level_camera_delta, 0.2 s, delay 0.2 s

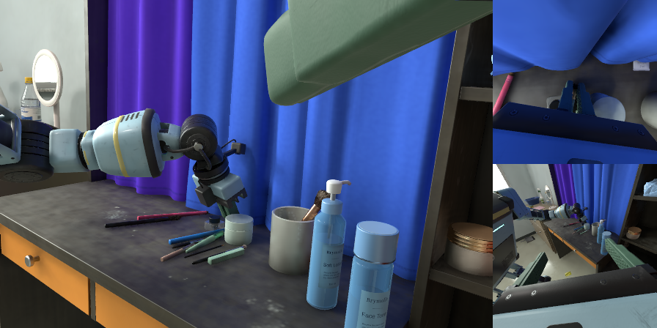R 71 -9 128, -25 27 93, 96 -8 28, 110. L -6 312 828, 36 90 27, 60 0 -80, 10. Camera 328, 1 22 98, 100 -6 0

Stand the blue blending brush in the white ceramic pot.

L499497500500500500497
